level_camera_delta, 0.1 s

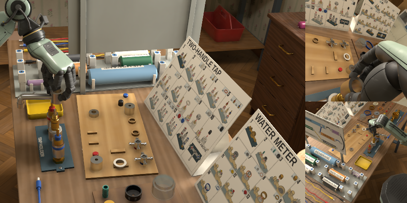R -217 728 1120, -4 100 -4, 89 1 -45, 28, tips 19 29 149, 30 76 150, 6 77 150, -13 52 67. Base. Camera 929, 5 55 83, 100 -9 0

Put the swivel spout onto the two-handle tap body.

R493526486498508501485t505544483i497477491m500479490r500500500 B500500500
